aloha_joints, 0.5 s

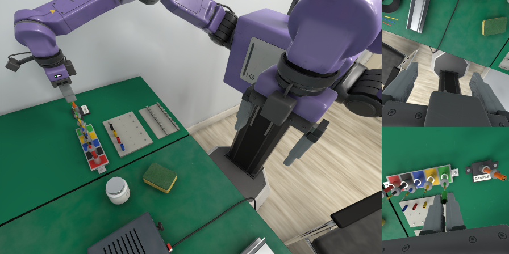R joints 127 31 17 58 120 87 -19, 610 -428 175, -1 0 -100, -17 -99 0, 10. L joints 151 34 55 103 -10 -106 86, 431 137 340, 0 0 -100, 0 -100 0, 94. Torso joints 665. Base. Camera 692 182 600, -51 -44 -74, -71 70 7
[2.627, 0.599, 0.963, 1.801, -0.171, -1.846, 1.495, 1.00, 2.220, 0.549, 0.297, 1.020, 2.102, 1.515, -0.333, 0.10, 0.665, 0.000, 0.000, 0.000]

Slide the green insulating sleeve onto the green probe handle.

[2.627, 0.599, 0.963, 1.801, -0.171, -1.846, 1.495, 1.00, 2.172, 0.570, 0.313, 1.045, 2.105, 1.435, -0.288, 0.09, 0.665, 0.000, 0.000, 0.000]
